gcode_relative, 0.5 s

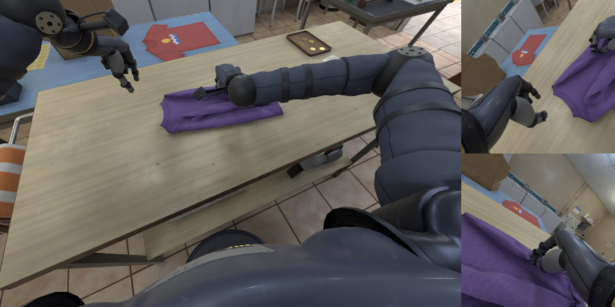R 619 -116 902, 46 3 -89, 89 -4 46, 0, tips 15 39 125, 25 47 125, 7 51 126, -10 43 56, -22 42 51. L 579 131 1002, 0 -1 -100, -96 27 0, 18, tips 15 -24 125, 15 -70 126, 7 -44 75, -10 -40 66, -22 -39 60. Base. Head -15 58. Camera 117 -18 1292, 51 -14 -85, -26 -97 0

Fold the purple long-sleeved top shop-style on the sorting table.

T1 G91 G1 X-3.3 Y0.0 Z-1.6 A0.2 B-0.6 C0.0 S0.0
